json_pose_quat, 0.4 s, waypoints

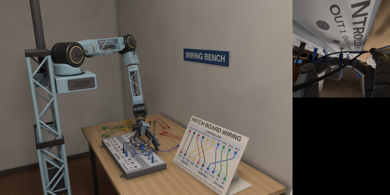R 428 -84 79, -29 -74 -60, 94 -32 -6, 4, tips 0 -16 159, 30 94 176, 0 12 160, -30 95 177. Base. Camera -149 -1488 765, 39 89 -24, 91 -41 -5
{"arm": {"position": [0.428, -0.084, 0.079], "rotation": [0.238, 0.721, 0.531, -0.376], "gripper": 0.004, "thumb": [0.000, -0.016, 0.159], "index": [0.030, 0.094, 0.176], "middle": [0.000, 0.012, 0.160], "ring": [-0.030, 0.095, 0.177]}, "base": [0.000, 0.000, 0.000]}

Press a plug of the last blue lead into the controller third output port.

{"arm": {"position": [0.428, -0.084, 0.075], "rotation": [0.238, 0.722, 0.531, -0.375], "gripper": 0.000, "thumb": [0.000, -0.006, 0.153], "middle": [0.000, -0.001, 0.153], "ring": [-0.030, 0.094, 0.177]}}
